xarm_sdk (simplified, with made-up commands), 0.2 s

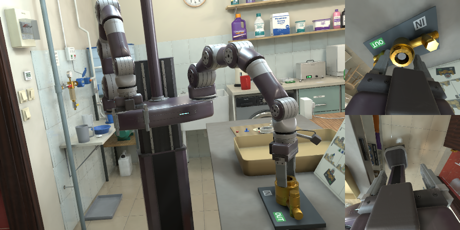R 311 -160 1133, 0 0 -100, 0 -100 0, 94. L 569 281 960, 0 -1 -100, -64 77 0, 67. Base. Camera 1438 -229 1394, -96 19 -20, 21 97 -11
right.set_servo_cartesian([311.0, -159.9, 1132.6, 179.9, 0.1, 0.0])
right.set_gripper_position(850)
left.set_servo_cartesian([569.4, 280.7, 960.4, -179.8, -0.4, -140.5])
left.set_gripper_position(604)
base.move(0.0, 0.0, 0.0)

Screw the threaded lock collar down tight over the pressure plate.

right.set_servo_cartesian([311.0, -160.0, 1132.6, 179.9, 0.1, 0.0])
left.set_servo_cartesian([569.3, 280.5, 960.4, -179.6, 0.0, -129.5])
base.move(0.1, -0.1, 0.0)
